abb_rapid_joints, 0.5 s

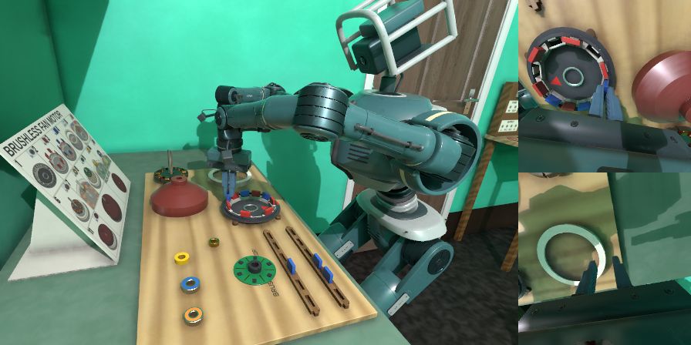R joints 98 74 -91 116 -85 95 -138, 387 -336 78, -1 1 -100, -1 -100 -1, 28. L joints 108 1 -108 82 -69 76 -45, 440 -65 62, 0 0 -100, 86 -50 0, 6. Torso joints 268. Base. Camera 611 671 431, -31 -87 -38, -95 31 5
T_ROB_R: MoveAbsJ [97.7,74.3,-90.5,115.9,-84.6,95.3,-137.7], vmax, fine, tool0;
T_ROB_R: g_MoveTo 28.5;
T_ROB_L: MoveAbsJ [108.4,0.8,-107.9,81.6,-68.7,76.2,-44.9], vmax, fine, tool0;
T_ROB_L: g_MoveTo 5.9;
Set_torso [267.5];
Set_base [0.0,0.0,0.0];

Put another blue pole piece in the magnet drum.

T_ROB_L: MoveAbsJ [107.0,0.6,-108.9,81.8,-70.0,74.8,-44.4], vmax, fine, tool0;
T_ROB_L: g_MoveTo 0.0;
Set_base [-0.1,0.0,0.0];
